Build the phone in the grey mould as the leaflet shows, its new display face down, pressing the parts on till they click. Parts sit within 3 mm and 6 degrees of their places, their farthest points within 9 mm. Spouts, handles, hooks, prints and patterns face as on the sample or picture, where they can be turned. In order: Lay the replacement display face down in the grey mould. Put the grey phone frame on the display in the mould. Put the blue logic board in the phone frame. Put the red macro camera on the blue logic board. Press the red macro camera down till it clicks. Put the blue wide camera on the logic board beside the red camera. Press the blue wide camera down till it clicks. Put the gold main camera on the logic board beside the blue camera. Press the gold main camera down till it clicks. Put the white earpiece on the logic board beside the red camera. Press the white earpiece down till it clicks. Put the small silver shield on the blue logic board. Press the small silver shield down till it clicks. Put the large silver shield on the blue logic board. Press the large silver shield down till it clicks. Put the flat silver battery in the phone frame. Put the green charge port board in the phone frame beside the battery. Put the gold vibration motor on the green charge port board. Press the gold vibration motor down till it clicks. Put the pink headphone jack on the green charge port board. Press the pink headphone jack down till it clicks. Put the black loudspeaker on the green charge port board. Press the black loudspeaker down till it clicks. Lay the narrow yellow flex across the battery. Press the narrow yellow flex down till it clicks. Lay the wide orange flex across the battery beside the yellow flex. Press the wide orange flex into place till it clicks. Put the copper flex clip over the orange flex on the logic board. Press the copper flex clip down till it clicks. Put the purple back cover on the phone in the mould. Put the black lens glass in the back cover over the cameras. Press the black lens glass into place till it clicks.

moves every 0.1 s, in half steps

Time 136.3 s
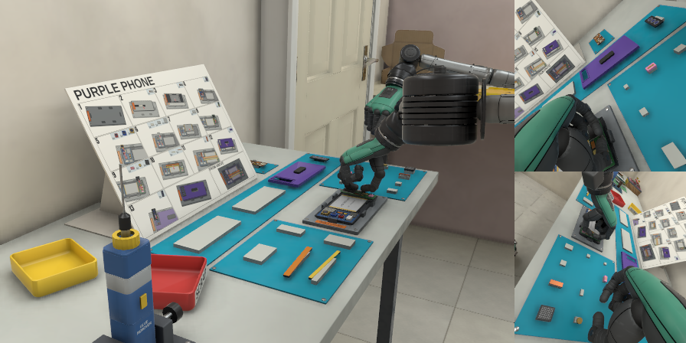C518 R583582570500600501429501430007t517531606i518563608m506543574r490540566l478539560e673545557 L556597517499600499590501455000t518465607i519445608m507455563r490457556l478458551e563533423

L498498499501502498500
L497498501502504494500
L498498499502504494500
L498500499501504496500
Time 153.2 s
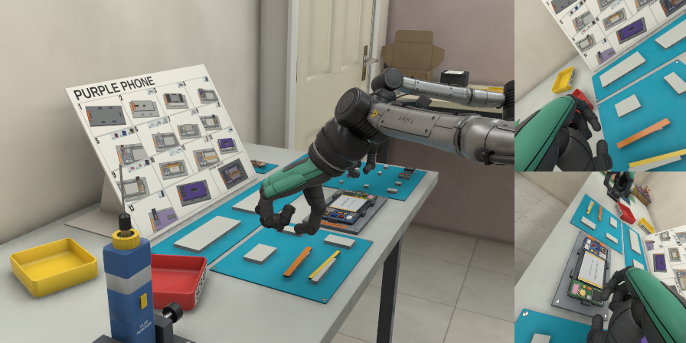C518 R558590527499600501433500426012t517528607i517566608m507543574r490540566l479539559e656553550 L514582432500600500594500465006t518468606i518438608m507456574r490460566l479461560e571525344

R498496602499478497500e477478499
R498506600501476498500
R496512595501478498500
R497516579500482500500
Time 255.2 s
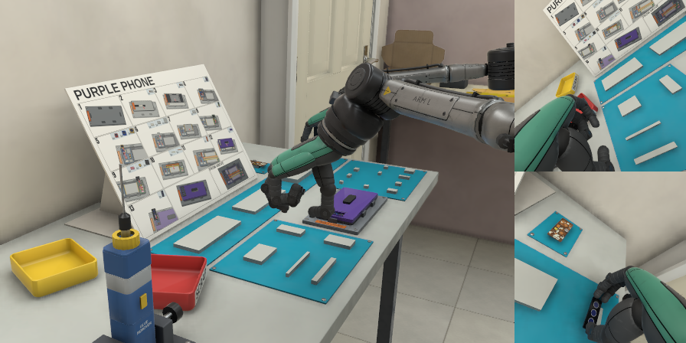C518 R543595586499600500420499559036t515522625i523572625m506573626r490540566l479539560e644534550 L517574429500600500591500460017t517476607i517431608m507457574r490459566l479461560e574524341

Rt500499500i500495500m500501500
Ri500495500
Ri500495500
Rt501504499i500499499m500497499
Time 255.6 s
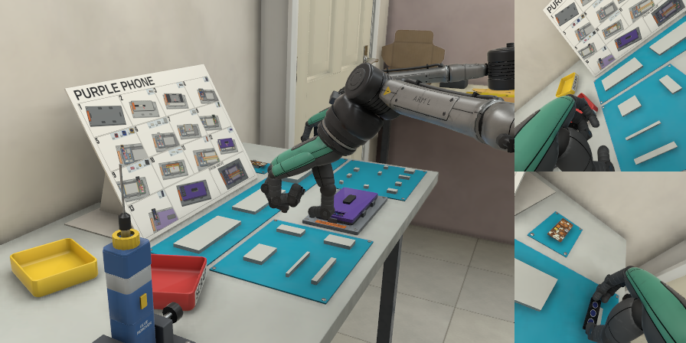C518 R543595586499600501420499559035t514520625i524567626m506574626r490540566l479539560e644534550 L517574429500600500591500460017t517476607i517431608m507457574r490459566l479461560e574524341

Rt501509499i500498499m500495499r500500498l500500498
Rt501511498m500494499r500500497l501500497
hold
Rr500500497l501501497
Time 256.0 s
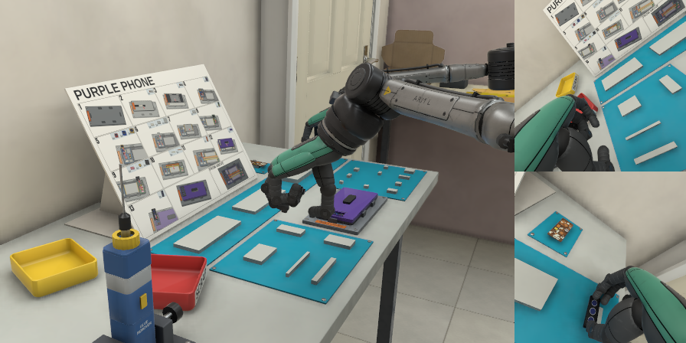C518 R543595586499600500420499559031t515523624i524570626m506569625r490540563l479539557e644534550 L517574429500600500591500460017t517476607i517431608m507457574r490459566l479461560e574524341

Rt500505499i499496499m500500499r500500497
Rm500501500l500500498
Rr500501497l500500498
hold
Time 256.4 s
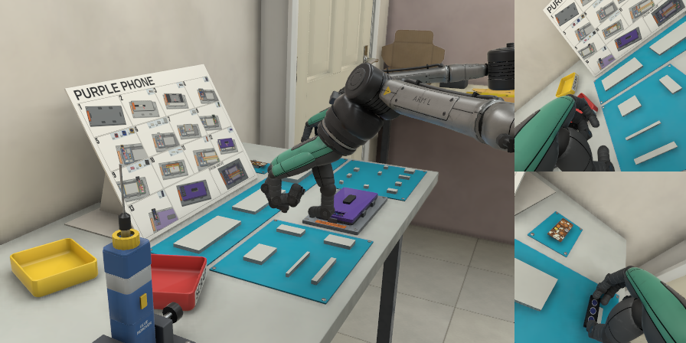C518 R543595586499600501420499559031t515524624i524570626m506569624r490540560l479540554e644534550 L517574429500600500591500460017t517476607i517431608m507457574r490459566l479461560e574524341

R501498498e501492503
R500490487
R500480473
R499474443
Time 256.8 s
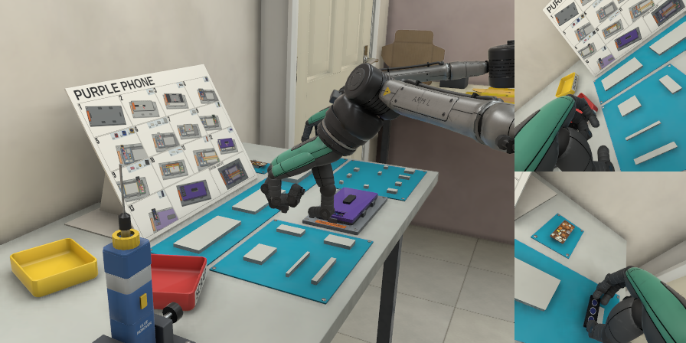C518 R543593584499600500420499559031t515524624i524570626m506569625r490541559l479540554e645532551 L517574429500600500591500460017t517476607i517431608m507457574r490459566l479461560e574524341

R499476416
R497482396
R495484388t501506499m500499500r500501499l500501499e499486502
R494490385t501507499i499495499e489486496
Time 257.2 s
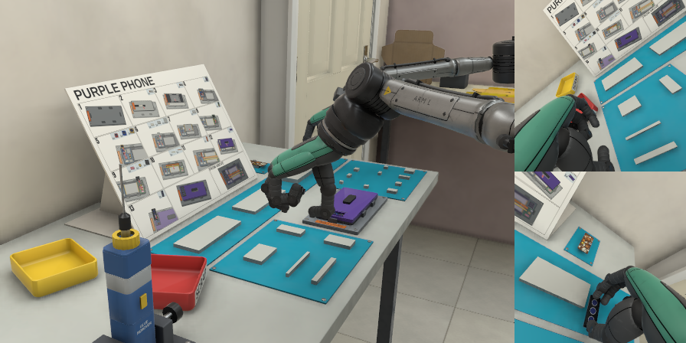C518 R542589565499600501420499559031t515524624i524570626m506569625r490541559l479540553e647530552 L517574429500600500591500460017t517476607i517431608m507457574r490459566l479461560e574524341

R494492385t501508499i499494499r500501498l500501499
R496494386498502499500l500501499
R496496384r499501498l500501499
R496498384
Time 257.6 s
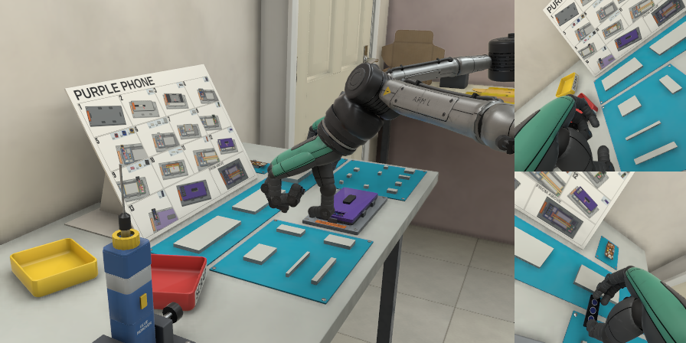C518 R541588542499600500420499560030t515525624i524571626m506569625r490542557l478542552e643529550 L517574429500600500591500460017t517476607i517431608m507457574r490459566l479461560e574524341

R494500383501500498500t501506499i499494499e460496473
R494500385e456494467
R494500385e453498462
R495504388e454504460
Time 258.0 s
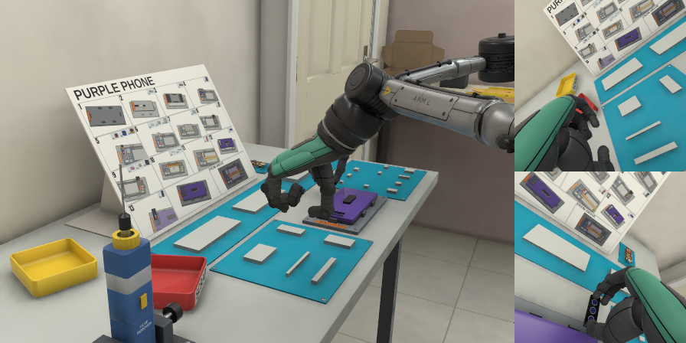C518 R540588518500600501420499560030t515524624i524571626m506569625r489543556l478542552e635528544 L517574429500600500591500460017t517476607i517431608m507457574r490459566l479461560e574524341

R496506390e453506456
R497508401500502500500t501507498e457506457
R498506413
R499510430l500500499
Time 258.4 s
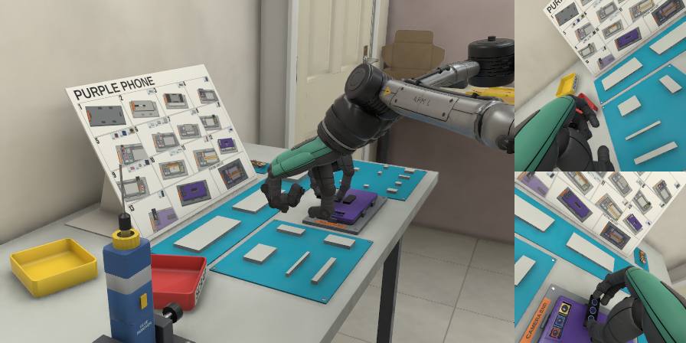C518 R539590498500600501421499561030t515525624i524571626m506568625r489543556l478542552e626530535 L517574429500600500591500460017t517476607i517431608m507457574r490459566l479461560e574524341

R497508442
R497510461
R499510477
hold
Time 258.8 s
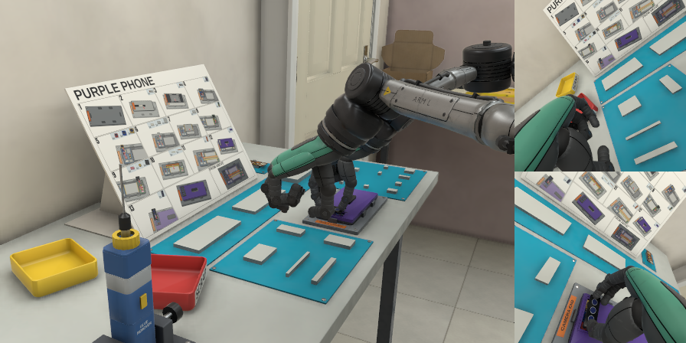C518 R539592489500600501421499561030t515525624i524571626m506568625r489543556l478542551e622532530 L517574429500600500591500460017t517476607i517431608m507457574r490459566l479461560e574524341

R501504496
hold
hold
R503504499499498502500
R505504497501496503500
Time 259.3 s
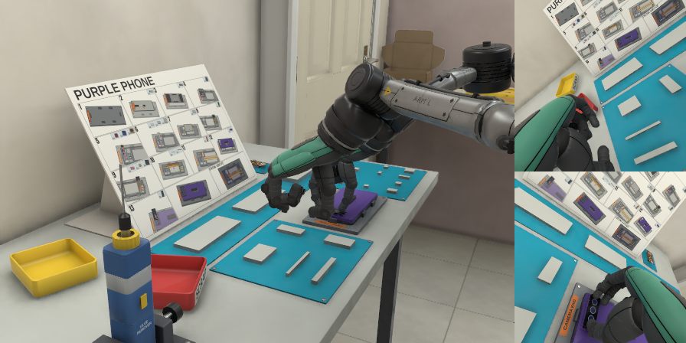C518 R539592489499600501421499561030t515525624i524571626m506568625r489543556l478542551e622532530 L517574429500600500591500460017t517476607i517431608m507457574r490459566l479461560e574524341

R507504498501496503500
R505504497501498503500
hold
R502504501
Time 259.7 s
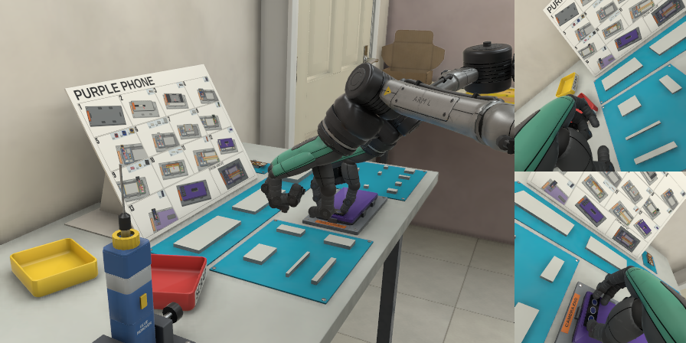C518 R539592488496600501420496560030t515525624i524571626m506568625r489543556l478542551e623532531 L517574429499600500591500460017t517476607i517431608m507457574r490459566l479461560e574524341

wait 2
R501504503502500501500
hold
R501506504504500501500
hold
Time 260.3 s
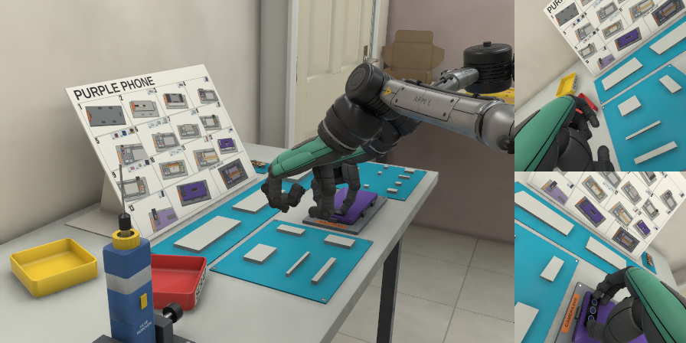C518 R539592488496600503420495559030t515524624i524571626m506568625r489543556l478542551e623532531 L517574429499600500591500460017t517476607i517431608m507457574r490459566l479461560e574524341

hold
hold
R500506506502500501500
hold
R502508507502500501500
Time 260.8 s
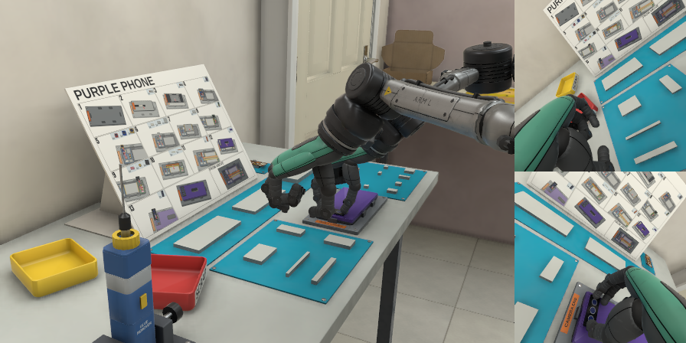C518 R539592488495600504420494559031t515524624i524571626m506568625r489543556l478542551e623532531 L517574429499600500591501460017t517476607i517431608m507457574r490459566l479461560e574524341

hold
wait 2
R500508506
R500510508501498498500
hold
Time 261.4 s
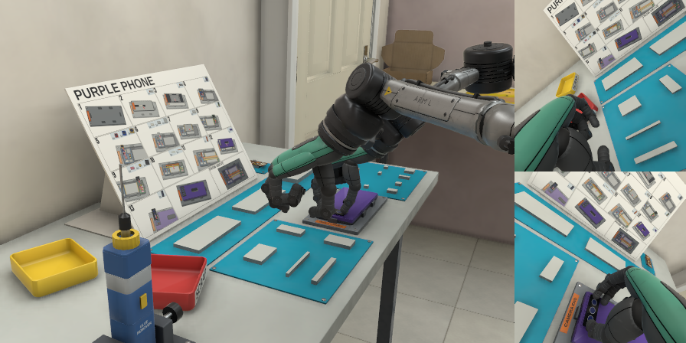C518 R539592488495600504419494558031t516524624i524571626m506568625r489543556l478542551e623532531 L517574429499600500591501460017t517476607i517431608m507457574r490459566l479461560e574524341

R500512508
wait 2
Rt499504499i499497499m500502500r500500502l501499501
Rt499498500i500502499m500505500r500499503l501498505
Rt499494501i500506500m500508501r501498508l501497506
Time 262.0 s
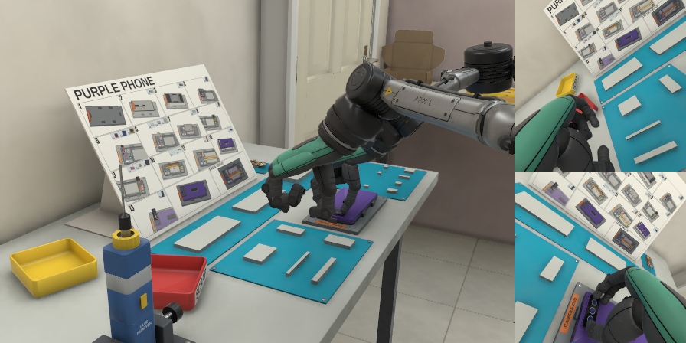C518 R539592488495600503419494558032t516523624i524570625m506569625r490542557l478541551e623532531 L517574429499600500591501460017t517476607i517431608m507457574r490459566l479461560e574524341

Rr500499505l501498507
Rt498493501i500507501
Rt498493501r500500502l500500502
Rt497493501i500501500r500500502l500500501
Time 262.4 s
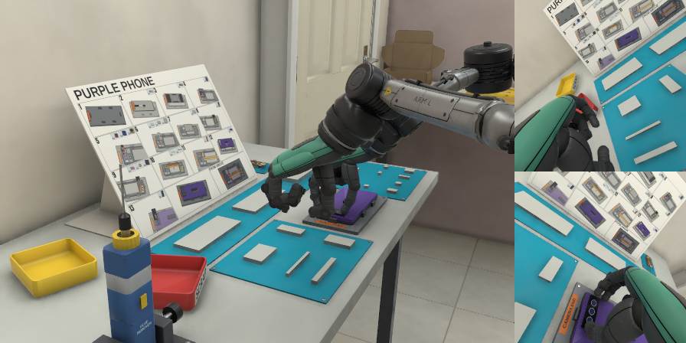C518 R539592489495600503419494558041t517521624i524578626m506576626r490541564l478539559e623532532 L517574429499600500591501460017t517476607i517431608m507457574r490459566l479461560e574524341

Rt497492501i500499500r500500502
Rr500500502
Rt496491500
Rt496491500r500499501
Rt495490500
hold
Rt495490501
Rt495489501
hold
Rt494488500
hold
Rt494488500
Rt494488500
Rt494487500
hold
Rt493487500
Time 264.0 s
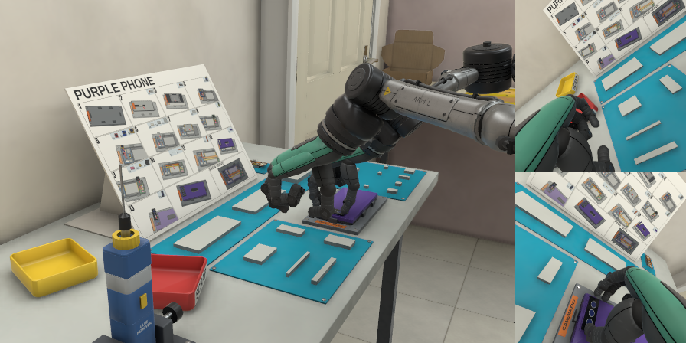C518 R539592489495600503419494559043t516519624i524576626m506576626r490540566l478539559e623532531 L517574429500600500591500460017t517476607i517431608m507457574r490459566l479461560e574524341

Rt493487500
R508508502
R508506502t495491501i500497500m500498500
R504502501499490496500t498503501i500494500m500494500
R498498499495482490500t499508501i500494500e506490508
R496498499494484492500t499504500i500494500m500494500
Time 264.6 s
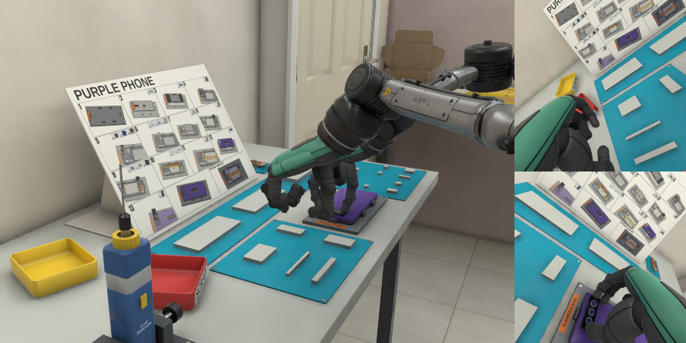C518 R539592489499600501415499553035t515522625i524572626m506571626r490540566l478539559e624531532 L517574429499600500591500460017t517476607i517431608m507457574r490459566l479461560e574524341

Rt500502499i500498499m500498499
Rt501508498i499496499m500497499r500500499
R499500502500498500500t501511498i499496499m500497499r500500497l501501498
Rt501512498m500497499
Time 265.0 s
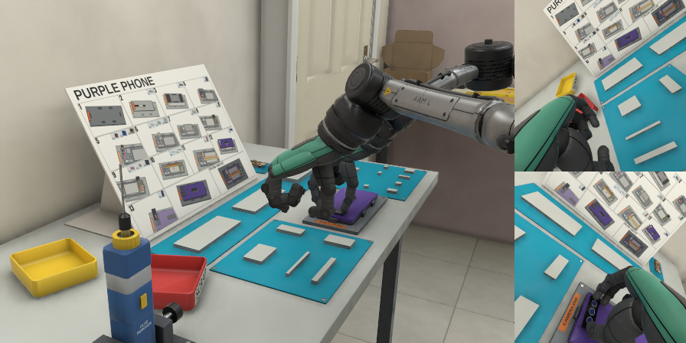C518 R539592489500600500414500551031t514522625i524569625m506568625r490540565l479539559e624531533 L517574429499600500591500460017t517476607i517431608m507457574r490459566l479461560e574524341

R499500502t501513497i500495499m500497499r500500497l501500497
R499504502t502514497r500500497l500500498
R497506501t502514496i499494498m500498499l500500498
R497512501t503515496i499493498r500501497l500501498
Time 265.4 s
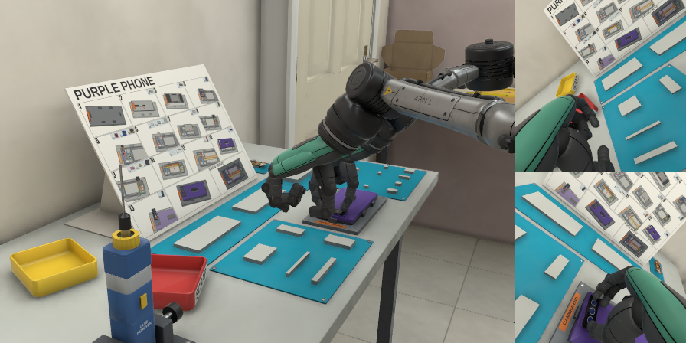C518 R539592489499600500414499551029t513523624i524570625m506565623r490540561l479540555e624531533 L517573429499600500591501460017t517476607i517431608m507457574r490459566l479461560e574524341

R497520501t503516496i499492498m500498499l500501498
R499526502t503518496r500501498l500501498
R499534504t504519495i499492498r500501498l500501498
Rt504520495i498491498m500498500
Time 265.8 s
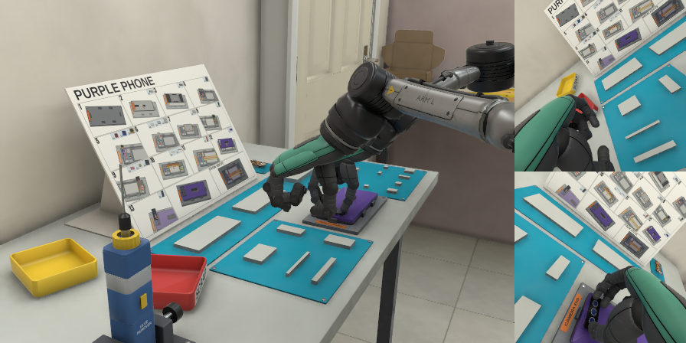C518 R538592488498600500414498550028t511523624i524569625m506563623r490541558l478541553e624532532 L518573429499600500591501460017t517476607i517431608m507457574r490459566l479461560e574524341

Rt505521494r500501498l500501498
R500524506
R500510506
R499498504t505518496i499491499m500501500r499501499
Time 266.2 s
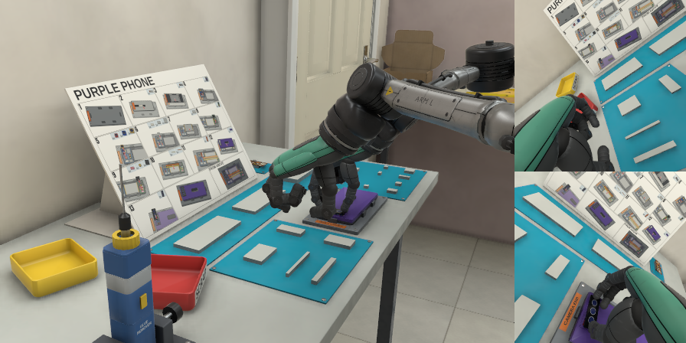C518 R539592489499600500414499551027t512524624i524570625m506561623r490542557l478542551e624532533 L517574429499600500591501460017t517476607i517431608m507457574r490459566l479461560e574524341

R497486503t504516497i499492499m500502500
R497478501t504513498i499493499m500503501
R497474501t504509498i499495499m500504501r500501499
Rt503504499i499494498m500504501
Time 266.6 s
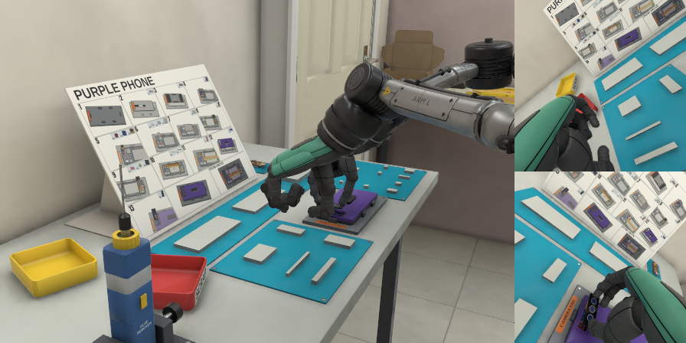C518 R538588489499600500414499551024t514528623i524570625m506565624r490543556l478542551e624530533 L517574429500600500591500460017t517476607i517431608m507457574r490459566l479461560e574524341

R502494501t502502500i499495499m500504501r501500500
Rt500495502i501502501m500503502r500498507l501498506
Rl501498505
hold
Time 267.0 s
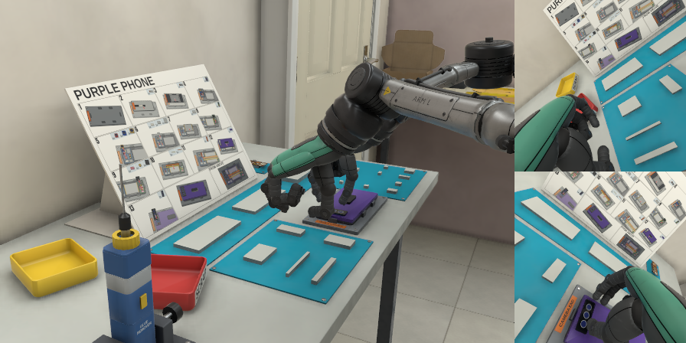C518 R539588489500600500414499551028t515526625i524569626m506569626r490541562l479540556e624530533 L517574429500600500591500460017t517476607i517431608m507457574r490459566l479461560e574524341

Rt500495500i500504500m500504500l500500502
R501498498t500493500i500506500m500506500r500500502l500500502
R499496496500498500500r500500502
R500498492500494500500r500500502l500500502e497492497
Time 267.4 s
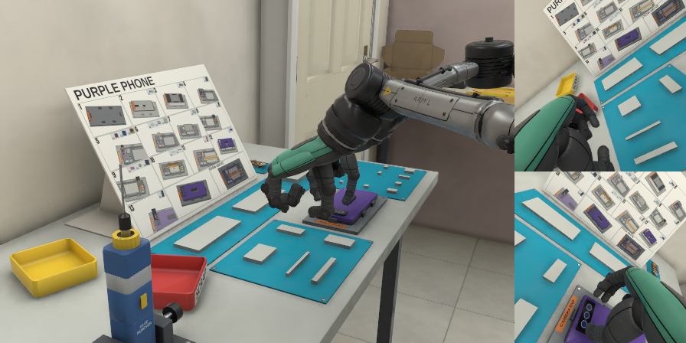C518 R538588488500600500413499550040t515519625i524575626m506574626r490541564l478540558e624530533 L517574429500600500591500460017t517476607i517431608m507457574r490459566l479461560e574524341

R500502492500494500500
R502504494500494500500r500499501
R501504498l501499501
R500502500r500499501
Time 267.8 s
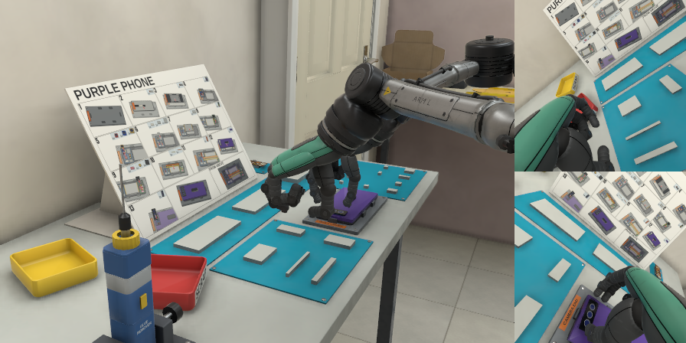C518 R539588487500600500412500547041t515519625i524575626m506575626r490540566l479539560e624529533 L517574429500600500591500460017t517476607i517431608m507457574r490459566l479461560e574524341

hold
hold
R501506498
R503512499
R502514501
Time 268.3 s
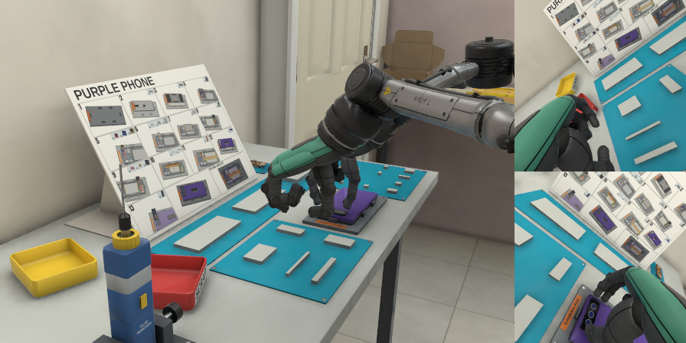C518 R539590487500600500412500547041t515518625i524575626m506575626r490540566l479539560e624530533 L517574429500600500591500460017t517476607i517431608m507457574r490459566l479461560e574524341

R500512500
R500510500
hold
R500502500
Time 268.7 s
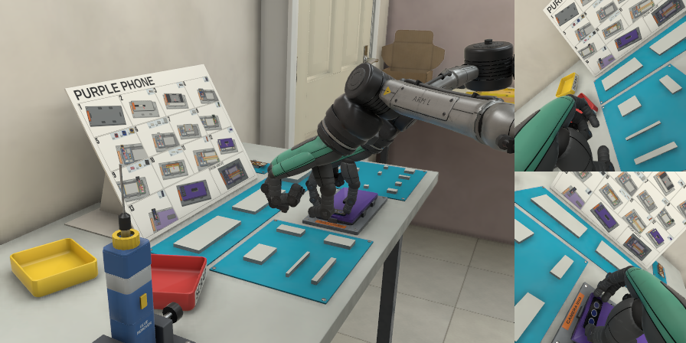C518 R539592487500600500412500547041t515518625i524575626m506575626r490540566l479539560e624531533 L517574429500600500591500460017t517476607i517431608m507457574r490459566l479461560e574524341

R500502500t500504500i500496500m500496500
Rt500506500i500494500m500494500
Ri500494500
Rt500506500i500493500
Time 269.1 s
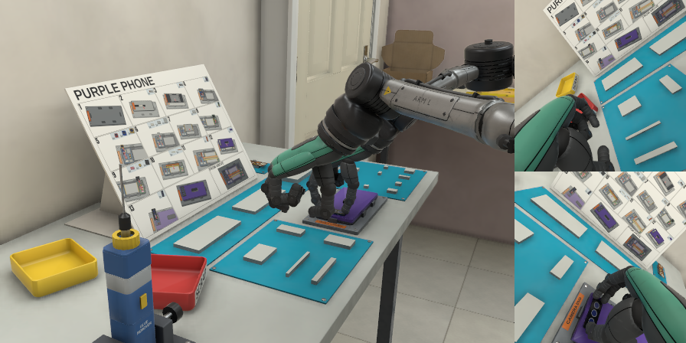C518 R538592487499600500412499547035t515521625i524571626m506572626r490540566l479539560e624531533 L517574429499600500591500460017t517476607i517431608m507457574r490459566l479461560e574524341

Rt500501499i500493499m500499499
Rt500503499i500498499m500498499
Rt501508499i499496499m500496499r500500499l500500499
Rt501513498i499495499m500494499r500500497l500500497
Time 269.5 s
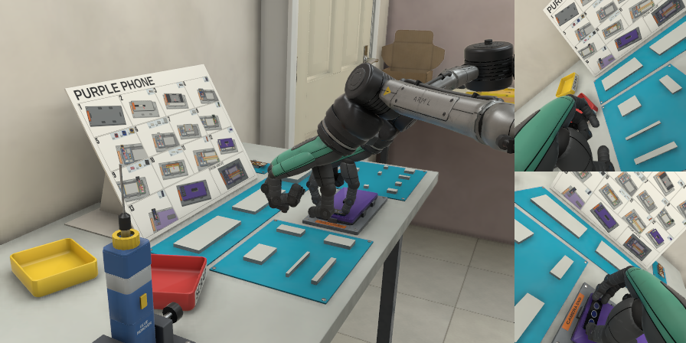C518 R538592487499600500412499547034t514520625i524568625m506571626r490540566l479539560e624531533 L517574429500600500591500460017t517476607i517431608m507457574r490459566l479461560e574524341

Rm500494498l501500497
Rr500500497
Rr500500497l501501497
hold
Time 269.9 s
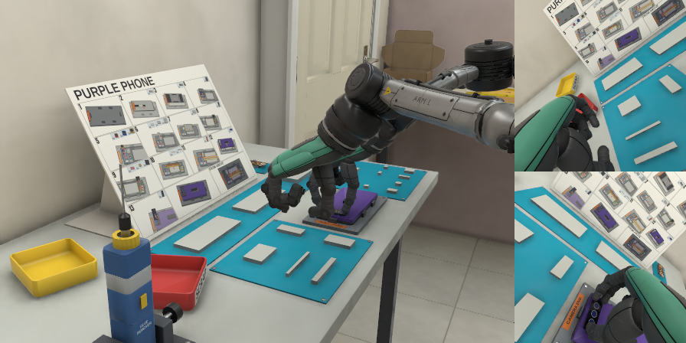C518 R538592487499600500412499547034t514521625i524568626m506571626r490540563l479539557e624531533 L517574429500600500591500460017t517476607i517431608m507457574r490459566l479461560e574524341

Rr500500497
Rr500501497l500500498
R502500501
R502498501r500501497l500500498
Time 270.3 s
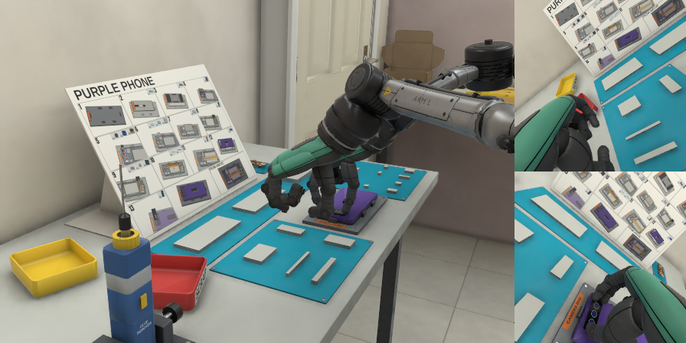C518 R539592487499600500412499547034t514521625i524568626m506572626r490541559l479540553e624531533 L517574429500600500591500460017t517476607i517431608m507457574r490459566l479461560e574524341

R499496502
R497494503500504500500
R497494503500508500500r500501499l500501499
R497498501500508500500
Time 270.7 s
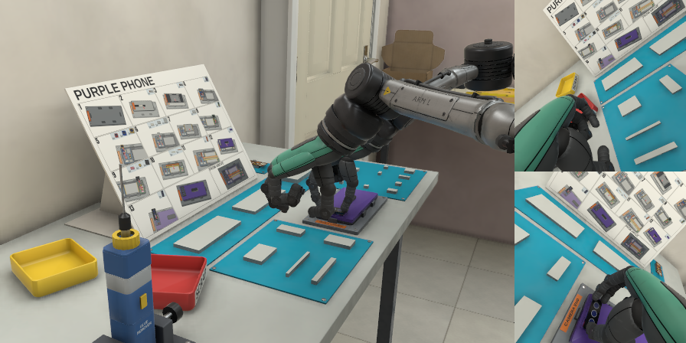C518 R538591488500600500413500549034t514521625i524568626m506572626r490541557l479540552e624531532 L517574429500600500591500460017t517476607i517431608m507457574r490459566l479461560e574524341

R500500500500506500500
Rr499501499l500501499
hold
R500500500
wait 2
R500500500499500502500
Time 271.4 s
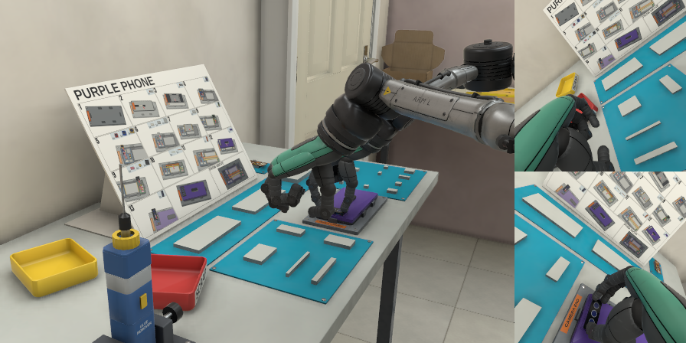C518 R538591488500600500414500551034t514521625i524568626m506572626r490542556l478542551e623531532 L517574429500600500591500460017t517476607i517431608m507457574r490459566l479461560e574524341

R499502502499502502500
R499502502499502502500
R500502500
hold
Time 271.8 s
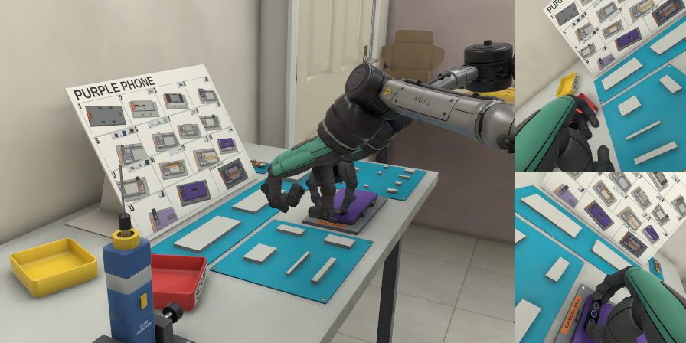C518 R538592488498600500415499552034t514521625i524568626m506572626r490542556l478542551e624531532 L517574429500600500591500460017t517476607i517431608m507457574r490459566l479461560e574524341

Rr500501500
Rt502508499i499498499m500496499r500500502l500499501
Rt501501499i499504499m500501499r500498506l501498506
Rt501497500i499508500m500504500r500498505l501498505
Rt501496500i500508500m500505500r500498507l501499507
